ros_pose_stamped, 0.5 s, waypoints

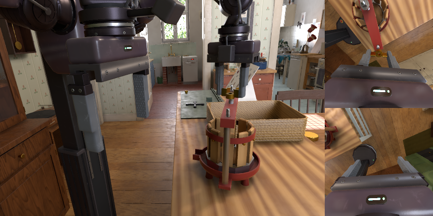R 392 -351 337, 0 0 -100, 0 -100 0, 110. L 514 -55 320, 0 0 -100, 95 -30 0, 47. Base. Camera 565 -575 447, -41 86 -31, 91 41 -6
right_pose: {position: {x: 0.3919, y: -0.3507, z: 0.3368}, orientation: {x: 1.000, y: 0.000, z: -0.001, w: 0.000}}
right_gripper: {position: 0.1100}
left_pose: {position: {x: 0.5138, y: -0.0551, z: 0.3195}, orientation: {x: 0.805, y: 0.593, z: -0.002, w: 0.000}}
left_gripper: {position: 0.0468}
base: {forward: 0.0000, left: 0.0000, turn_left: 0.000}

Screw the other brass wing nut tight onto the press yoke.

right_pose: {position: {x: 0.3920, y: -0.3502, z: 0.3369}, orientation: {x: 1.000, y: 0.000, z: -0.001, w: 0.001}}
left_pose: {position: {x: 0.5130, y: -0.0527, z: 0.3156}, orientation: {x: 0.805, y: 0.593, z: -0.002, w: 0.000}}
left_gripper: {position: 0.0369}
base: {forward: 0.0000, left: 0.0001, turn_left: 0.000}
